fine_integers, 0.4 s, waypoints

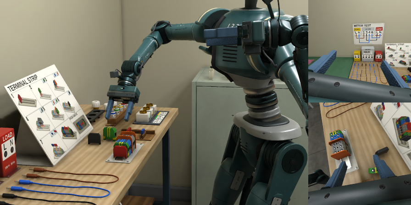R 452 -203 100, 41 52 -75, 79 -62 0, 66. L 371 465 457, 91 -41 -7, -41 -87 -26, 110. Base. Camera 841 1571 602, -28 -93 -24, -96 29 -2
45178,-20300,10003,-24086,-11758,-9152,6571,37088,46464,45729,20912,-7482,20663,11000,0,0,0

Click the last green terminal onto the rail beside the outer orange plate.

46802,-25073,8620,-24750,-10559,-9639,6571,37103,46465,45719,20919,-7481,20660,11000,-6,-7,-3
